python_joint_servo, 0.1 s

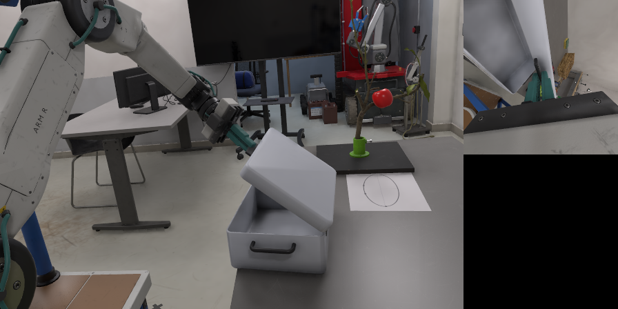R joints -77 39 86 -50 85 24, 539 529 252, 67 -46 -58, 61 -9 79, 6. Camera 644 -366 537, -16 93 -32, 99 13 -12
arm.servo_j([-1.343, 0.674, 1.497, -0.867, 1.488, 0.418])
arm.gripper.move(0.006)

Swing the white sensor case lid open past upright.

arm.servo_j([-1.272, 0.633, 1.435, -0.759, 1.473, 0.231])
arm.gripper.move(0.000)
